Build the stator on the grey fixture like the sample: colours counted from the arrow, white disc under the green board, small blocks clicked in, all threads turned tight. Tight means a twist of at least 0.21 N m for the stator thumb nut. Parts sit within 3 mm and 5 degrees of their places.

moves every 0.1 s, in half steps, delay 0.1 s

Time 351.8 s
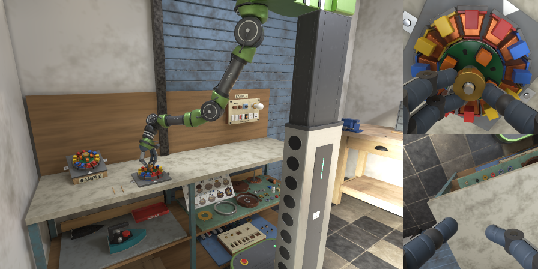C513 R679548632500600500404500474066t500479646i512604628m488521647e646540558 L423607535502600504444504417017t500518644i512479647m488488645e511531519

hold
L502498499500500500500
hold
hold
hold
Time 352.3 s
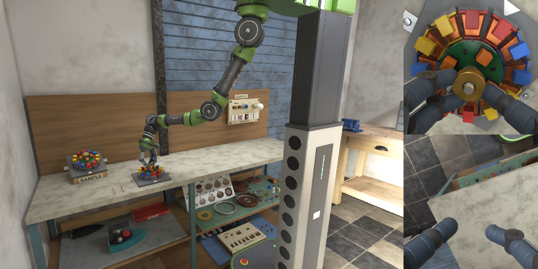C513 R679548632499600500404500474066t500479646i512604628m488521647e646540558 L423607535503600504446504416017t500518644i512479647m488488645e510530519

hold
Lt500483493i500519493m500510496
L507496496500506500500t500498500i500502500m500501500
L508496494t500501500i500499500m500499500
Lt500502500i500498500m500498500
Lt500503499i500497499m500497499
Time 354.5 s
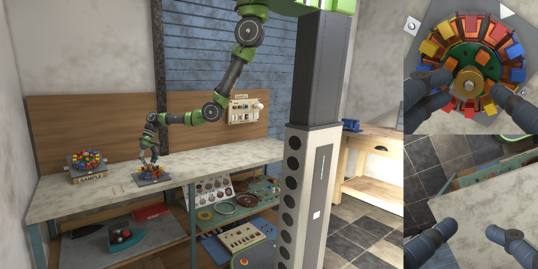C513 R679548632499600500404499474066t500479646i512604628m488521647e646541558 L424603534503600503444504418036t500527646i512474647m488474646e512531518

L535402485499504502500
L561388473499508502500
L585386463498510499500
L599388457498514499500
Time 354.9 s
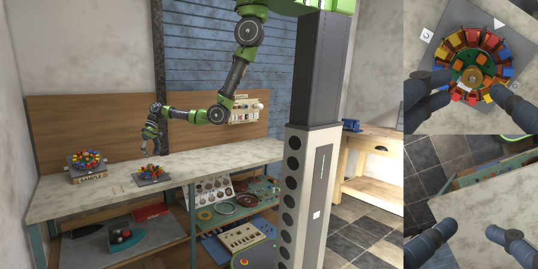C513 R679548632500600500404500474066t500479646i512604628m488521647e646541558 L429588532502600503441503419036t500527646i512474647m488474646e519534516

L606392454498516501500
L610394454498516501500
L610394454498516501500
L610396454498516499500
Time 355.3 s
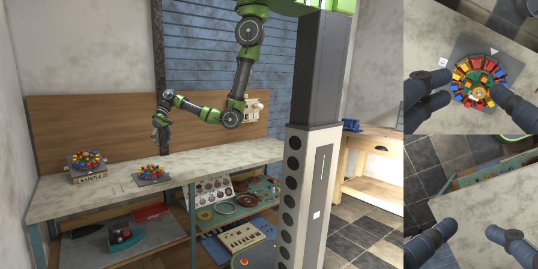C513 R679548632499600500404500474066t500479646i512604628m488521647e646541558 L446571524500600502435502424036t500527646i512474647m488474646e534539511

L608398453498514499500
L604402454498512499500
L590412460498510499500
L574428466498508499500
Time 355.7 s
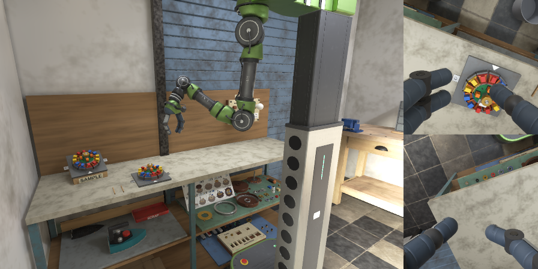C513 R679548632499600500404499474066t500479646i512604628m488521647e646541558 L463554517500600501429500430036t500527646i512474647m488474646e546540506

L548454478
hold
hold
hold
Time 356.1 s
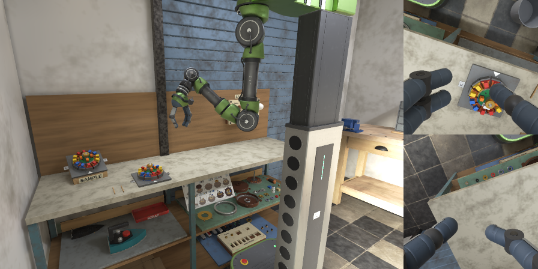C513 R679548632499600500404499474066t500479646i512604628m488521647e646541558 L471547514500600500427500432036t500527646i512474647m488474646e551541505

hold
hold
hold
hold
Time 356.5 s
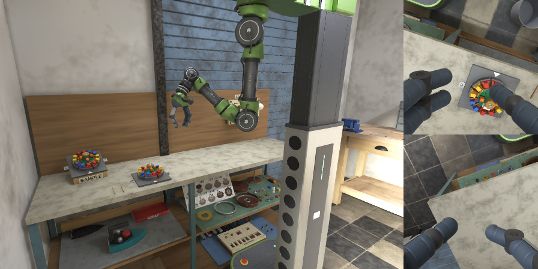C513 R679548632499600500404499474066t500479646i512604628m488521647e646541558 L471547514500600500427500432036t500527646i512474647m488474646e551541505

hold
hold
hold
hold
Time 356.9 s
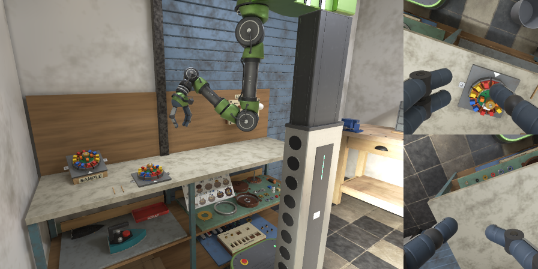C513 R679548632499600500404499474066t500479646i512604628m488521647e646541558 L471547514500600500427500432036t500527646i512474647m488474646e551541505

done
